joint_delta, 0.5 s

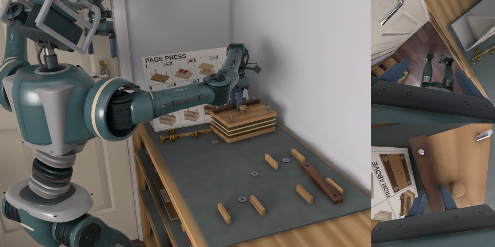R joints 89 35 -79 53 83 -98 50, 603 -322 103, 0 -1 -100, -54 -84 1, 36. L joints 138 37 -106 99 -51 98 -120, 389 150 310, 0 0 -100, 0 -100 0, 110. Torso joints 366. Base. Camera -705 -947 708, 75 50 -43, 54 -84 -4

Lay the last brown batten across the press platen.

R523509509506503469482510 L500499500500500500500500
